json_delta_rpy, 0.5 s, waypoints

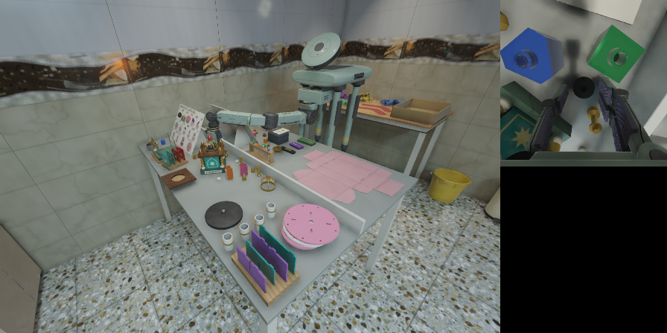R 856 -231 39, 0 0 -100, -96 -27 0, 50. Base. Camera 1434 946 663, -50 -70 -51, -80 60 -4

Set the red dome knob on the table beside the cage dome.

{"arm": {"position": {"x": -33.7, "y": 48.3, "z": 108.5}, "rotation": {"roll": 0.1, "pitch": -9.3, "yaw": 6.9}, "grip": 0.31}, "base": {"forward": 0.3, "left": 0.2, "turn_left": 0.0}}
